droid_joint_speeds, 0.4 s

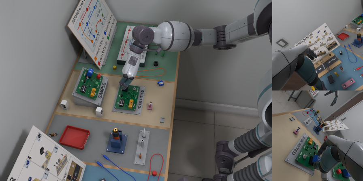R joints 36 36 -23 109 68 -70 -63, 631 -147 55, 33 7 -94, 3 100 9, 9, tips 21 38 153, 23 80 154, 9 56 79. L joints -2 47 45 134 61 -91 9, 434 517 257, 0 0 -100, -100 0 0, 119, tips 21 13 152, 30 -130 154, 6 -130 154. Torso joints 511. Base. Camera 365 715 1091, 15 -62 -77, -97 -23 0

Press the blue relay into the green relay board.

[-0.01, 0.00, -0.01, -0.02, 0.00, 0.01, -0.02, 1.00, 0.000, 0.000, 0.000, 0.000, 0.000, 0.000, 0.000, 0.000, 0.000, 0.00, 0.00, -0.01, 0.00, 0.00, 0.00, 0.00, 0.00, 0.000, 0.000, 0.000, 0.000, 0.000, 0.000, 0.000, 0.000, 0.000, 0.000, 0.000, 0.000, 0.000]
